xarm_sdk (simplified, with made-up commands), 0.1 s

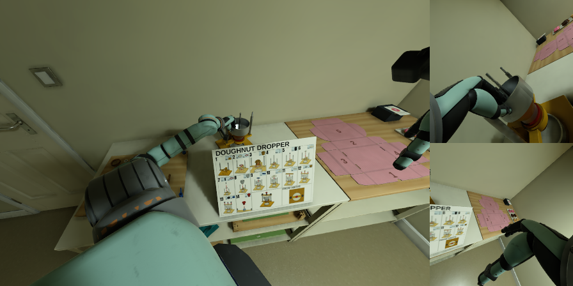R 406 10 482, 0 0 -100, 100 0 0, 81, tips 13 -10 103, 18 89 104, 3 90 105. L 496 492 194, 46 7 -89, -86 -21 -46, 3, tips 13 -30 105, 19 -44 106, 3 -46 106. Base. Head 52 41. Camera 72 69 655, 42 59 -69, 79 -61 -4
right.set_servo_cartesian([405.7, 10.2, 482.1, 179.8, 0.0, 89.9])
right.set_gripper_position(850)
right.move_thumb(12.6, -10.3, 103.3)
right.move_index(17.8, 89.0, 104.3)
right.move_middle(3.4, 89.6, 105.3)
left.set_servo_cartesian([496.2, 492.3, 194.0, -152.5, -1.9, -77.5])
left.set_gripper_position(28)
left.move_thumb(13.2, -29.7, 105.2)
left.move_index(19.0, -43.8, 106.1)
left.move_middle(3.5, -46.2, 105.9)
base.move(0.0, 0.0, 0.0)
head.move(52.1, 41.4)

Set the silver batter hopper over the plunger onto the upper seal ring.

right.set_servo_cartesian([405.7, 10.4, 482.0, 179.8, 0.0, 89.9])
left.set_servo_cartesian([496.0, 492.4, 194.0, -152.4, -1.9, -77.5])
left.set_gripper_position(49)
left.move_thumb(13.2, -27.7, 104.2)
left.move_index(19.0, -45.9, 106.1)
left.move_middle(3.4, -49.2, 104.9)
base.move(0.2, -0.2, 0.0)
